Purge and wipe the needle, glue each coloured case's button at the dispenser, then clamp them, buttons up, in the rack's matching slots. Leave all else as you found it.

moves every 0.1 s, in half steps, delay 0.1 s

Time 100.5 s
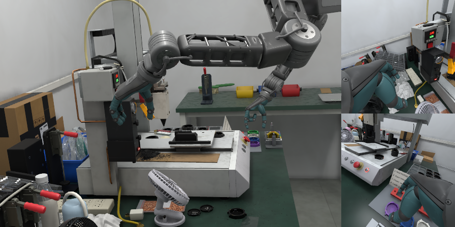C514 R588634705497593463400498504040t515509625i514585626m506543574r490540566e666522740 L474564518505595532599500486060t515491625i521416625m505416625r487415622e582523518

R498560500492520498500
R500542500496514500500
R498520502
R500508500500502500500
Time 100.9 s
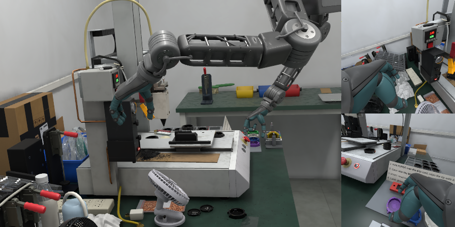C514 R587644705493591459401500516040t515509625i514585626m506543574r490540566e666530732 L473564518505595532599500486060t515491625i521416625m505416625r487415622e582523518

hold
hold
hold
hold
hold
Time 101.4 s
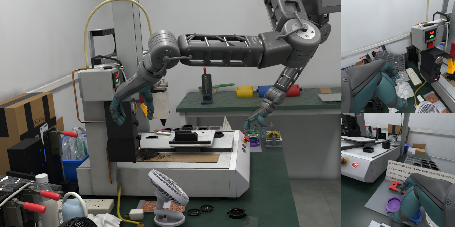C514 R587645705493591459401500517040t515509625i514585626m506543574r490540566e666530732 L473564518505595532599500486060t515491625i521416625m505416625r487415622e582523518

R500508504t501503500i501499500
R500518506500498500500t501506500i501496500m500500498r500500498
R498526504t500502500i500499500m500501500r501500500
R498528504t500506500i500495500m500500498r500500498
R500524502t500498500i500501500m500500501r500500501
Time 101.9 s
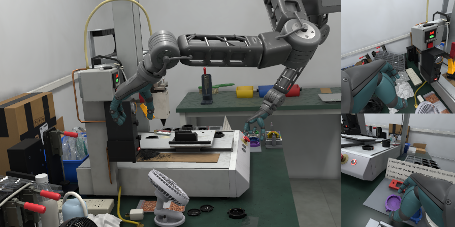C514 R587648706493591459401500516036t515513625i515583626m506544573r490540565e663532730 L473564518505595532599500486060t515491625i521416625m505416625r487415622e582523518

R500516502m500500501
Rt499496500
Rt500498500
Rt500499500
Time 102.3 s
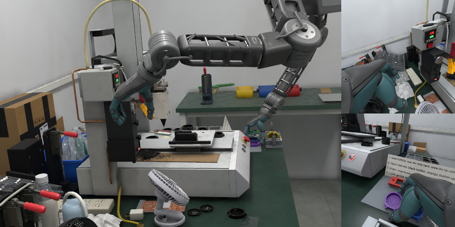C514 R587651706493591459401500516038t515510625i515583626m506544574r490540566e662533729 L473564518505595532599500486060t515491625i521416625m505416625r487415622e582523518

hold
Rt500505500i500496500
hold
Ri500496500
Rt500500499i500499500
Rt500504499i500495499m500500499r500500499
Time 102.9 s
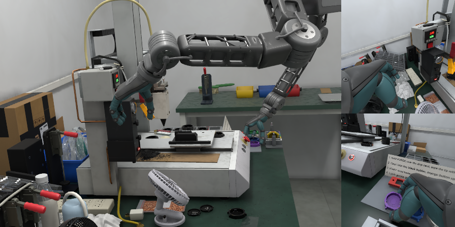C514 R587651706493591459401500516035t515513625i515582626m506544574r490540566e662533729 L473564518505595532599500486060t515491625i521416625m505416625r487415622e582523518

Rt501509499i501490499m500500497r500500497
R502498500t501511499i501489499
R500488500t501513499i501488499m500500497r500500497
R500474500m500500497r500500497
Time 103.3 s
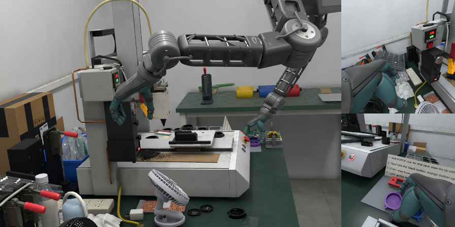C514 R587651706493591459401500516033t515513624i516580625m506544571r490540563e663533729 L473564518505595532599500486060t515491625i521416625m505416625r487415622e582523518

R498450500508500498500m500500497
R496430502518502496500m500500497r500500497
R494412504528504496500
R494404508534504494500m500500497r500501497
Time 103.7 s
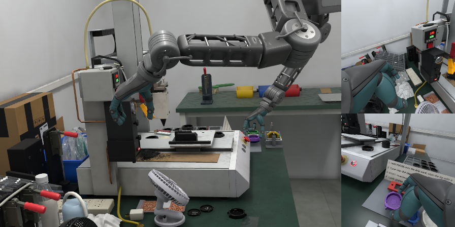C514 R586640707495594466401500517033t515514624i515580625m506544568r490540560e671526735 L474564518505595532599500486060t515491625i521416625m505416625r487415622e582523518

R492402512538504494500
R486404518538504494500m500500497r500501498
R482412524538504494500e508472520
R476418534538506492500
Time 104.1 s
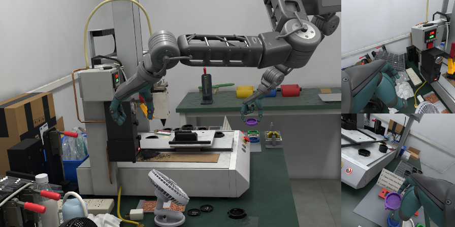C514 R584620711499600492402500520033t515514624i515580625m506544564r490542557e678519738 L474564518505595532599500486060t515491625i521416625m505416625r487415622e582523518

R470424546538506492500m500501499r500501499
R469428550538504490500
R469430554538504490500
R467430554538506492500
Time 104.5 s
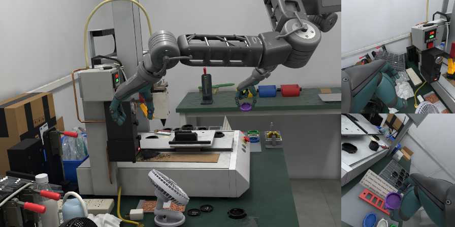C514 R579604721506598519403501523033t515514624i515580625m506545563r490543556e674517741 L474564518505595532599500486060t515491625i521416625m505416625r487415622e582523518

R467432554540506492500
R469434552538504492500
R474448542530504492500
R484466528520502494500
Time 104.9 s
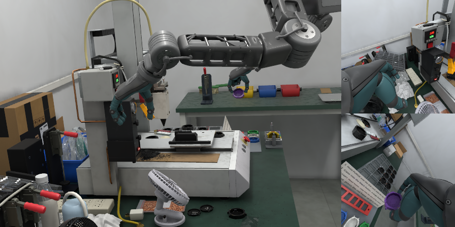C514 R573590733512589543404500527033t515514624i515580625m506545563r490543556e669518742 L473564518505595532599500486060t515491625i521416625m505416625r487415622e582523518

R492484514
R498494504504500500500
hold
hold
